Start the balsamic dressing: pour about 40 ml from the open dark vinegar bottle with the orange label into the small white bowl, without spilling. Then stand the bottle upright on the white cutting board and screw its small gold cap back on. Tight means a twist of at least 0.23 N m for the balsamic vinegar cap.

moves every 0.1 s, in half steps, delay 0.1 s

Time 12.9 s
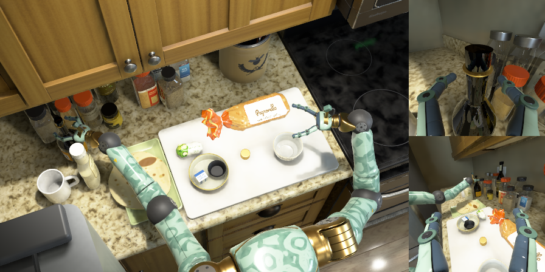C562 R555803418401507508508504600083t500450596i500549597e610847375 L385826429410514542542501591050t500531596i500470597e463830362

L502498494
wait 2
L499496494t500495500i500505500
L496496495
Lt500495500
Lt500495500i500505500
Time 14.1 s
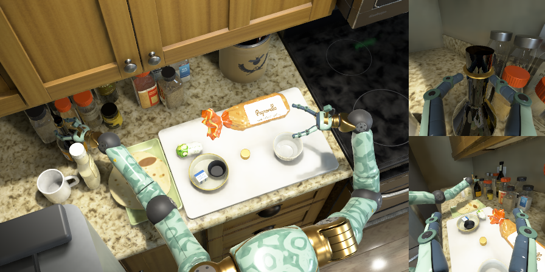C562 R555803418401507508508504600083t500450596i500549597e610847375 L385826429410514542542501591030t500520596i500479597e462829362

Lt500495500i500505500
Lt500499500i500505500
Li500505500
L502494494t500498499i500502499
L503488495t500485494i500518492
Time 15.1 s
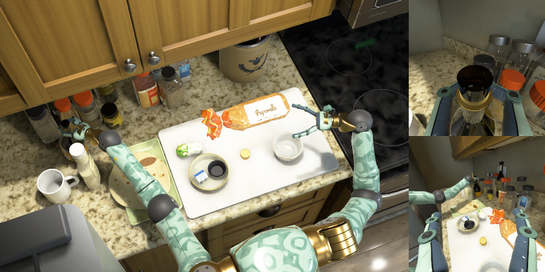C562 R555802418401507508508504600083t500450596i500549597e610847375 L386822429410514542542501591000t500504592i500499590e463829363

Lt500480486i500525478
Lt500482488i500523481
hold
Lt500486491i500519486
Lt500495497i500508496
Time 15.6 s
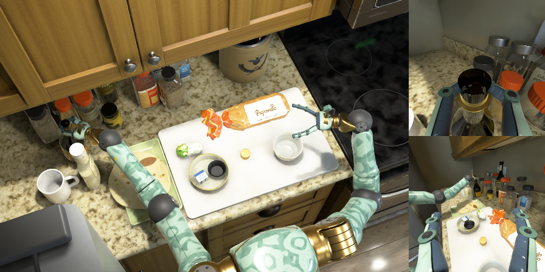C562 R555803418401507508508504600083t500450596i500549597e610847375 L386821429410514542542501591000t500504593i500499592e464829363

Lt500501500i500499500
Lt500503500i500498500
Lt500504500i500496500
Lt500515502i500484502
Lt500515502i500480503
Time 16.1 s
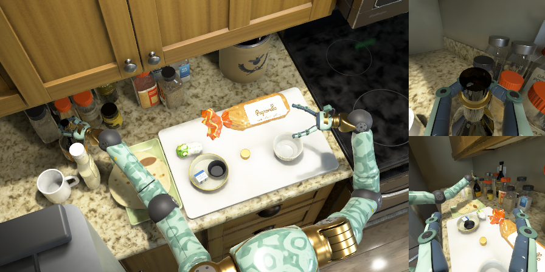C562 R555803418401507508508504600083t500450596i500549597e610847375 L386821429410514542542501591000t500507593i500496593e464829363

Lt500513502i500478502
Lt500507501i500484501
Li500494501
Li500501501
hold
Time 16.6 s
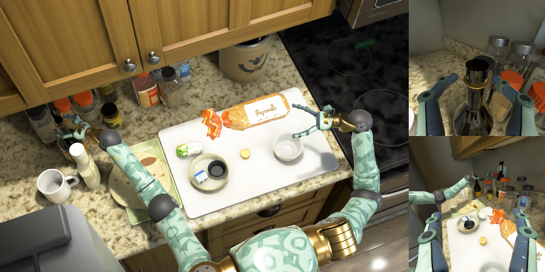C562 R556803418401507508508504600083t500450596i500549597e610847375 L386821429410514542542501591041t500524596i500472596e464829363

Li500503500
Li500502500
hold
hold
hold
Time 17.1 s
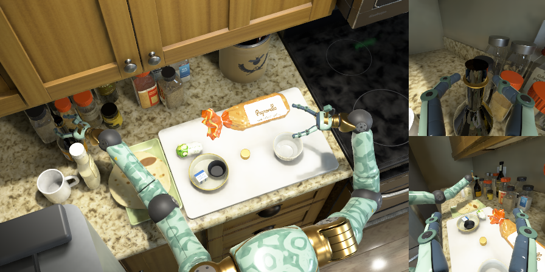C562 R555803418401507508508504600083t500450596i500549597e610847375 L386821429410514542542501591038t500524596i500475597e464829363

L501500496
L500504493
L500510493
L500512493
L499510494
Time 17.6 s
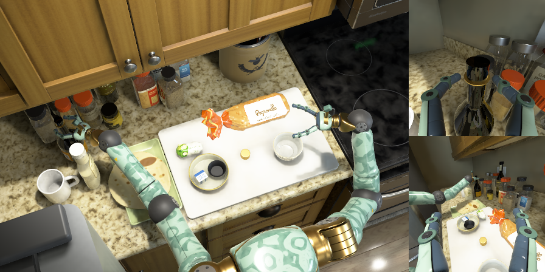C562 R555803418401507508508504600083t500450596i500549597e610847375 L386822429410514542542501591037t500524596i500476597e464830363

L499506494
hold
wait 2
Lt500495500i500505500
hold
Lt500495500i500505500
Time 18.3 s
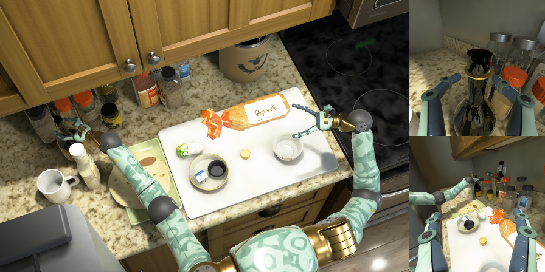C562 R555803418401507508508504600083t500450596i500549597e610847375 L386824429410514542542501591036t500523596i500476597e464831362

Lt500495500i500505500
Lt500495500i500505500
Lt500495500i500505500
Lt500501500i500505500
Lt500498499i500503499
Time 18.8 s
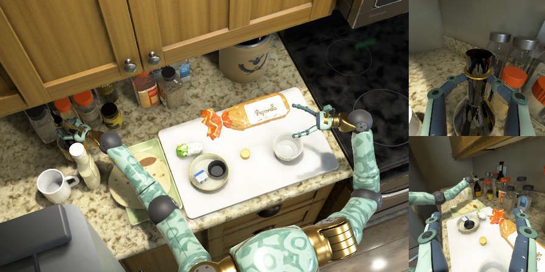C562 R556803418401507508508504600083t500450596i500549597e610847375 L386824429410514542542501591023t500517597i500483597e464831362

Lt500487495i500517493
Lt500477489i500529483
Lt500472484i500534475
Li500534476
hold
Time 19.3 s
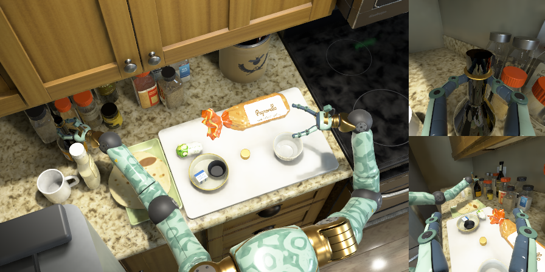C562 R555803418401507508508504600083t500450596i500549597e610847375 L386824429410514542542501591019t500515596i500486596e464831362

Lt500474485
hold
hold
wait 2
L502498494
L502496494
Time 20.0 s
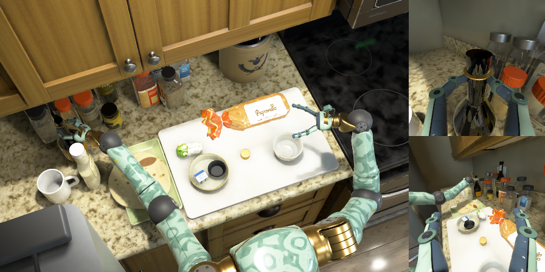C562 R555803418401507508508504600083t500450596i500549597e610847375 L386824429410514542542501591018t500515596i500486596e464831362

L503494495
L505490496
L505486496
L505484496
L504484493
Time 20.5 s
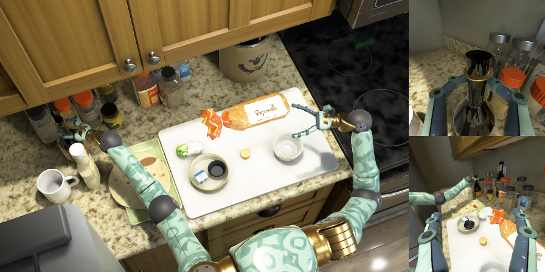C562 R555803418401507508508504600083t500450596i500549597e610847375 L386823429410514542542501591018t500515596i500486596e464831362

L504486493
L503490495
hold
hold
hold
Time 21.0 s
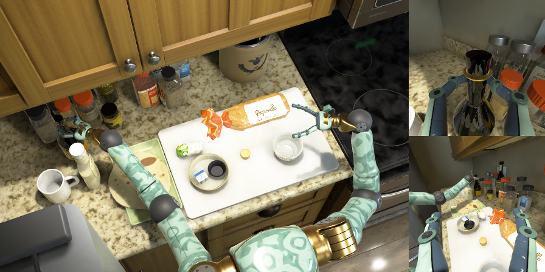C562 R555803418401507508508504600083t500450596i500549597e610847375 L387822429410514542542501591018t500515596i500486596e465830363

L506494494500502500500
L512494496502506501500
L519494501502512501500
L527496503500516500500
L535496505501520498500
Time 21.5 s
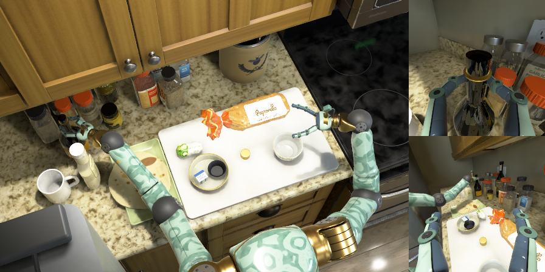C562 R555803418401507508508504600083t500450596i500549597e610847375 L390821430413513548548500588018t500515596i500486596e466833363

L540496505501524498500
L542496506500524500500
L542500506499524502500
L537504506500522500500
L531506504500518500500
